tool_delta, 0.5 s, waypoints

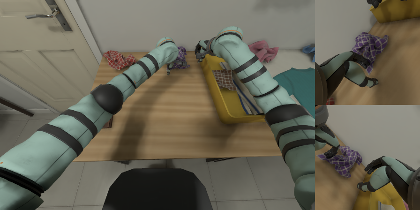R 202 365 496, -2 97 24, -9 -24 97, 38, tips 13 14 104, 18 64 105, 4 64 105. L 65 448 498, 0 100 0, -17 0 -98, 43, tips 12 -12 105, 18 -67 105, 3 -68 105. Base. Head 0 46. Camera 462, 0 86 51, 100 0 0

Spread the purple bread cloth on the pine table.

R500500500t500500500i500500500m500501500 L500500502500500500491t501491499i500505499m500503500 B500500500
